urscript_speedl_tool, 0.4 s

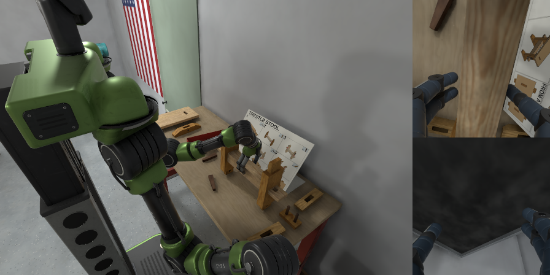R 153 591 69, 27 94 -18, 14 15 98, 113, tips 0 -66 146, 12 64 147, -12 65 147. L 183 679 726, -4 100 2, 81 2 59, 64, tips 0 41 145, 12 -40 147, -12 -40 147. Base. Camera 833, -1 57 82, 100 2 0

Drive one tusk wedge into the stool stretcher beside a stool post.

speedl(in_tool([-0.131, 0.169, 0.014, -0.28, 0.02, -0.74]), a=5) # right
rq_move(99) # right
set_thumb([0.000, 0.033, 0.000]) # right
set_index([0.000, -0.035, 0.000]) # right
set_middle([0.000, -0.033, 0.000]) # right
speedl(in_tool([0.022, 0.057, -0.162, 0.39, -0.18, -0.28]), a=5) # left
rq_move(186) # left
set_thumb([0.000, -0.036, -0.012]) # left
set_index([0.000, 0.024, -0.007]) # left
set_middle([0.000, 0.025, -0.007]) # left
set_base([0.000, 0.000, 0.000])
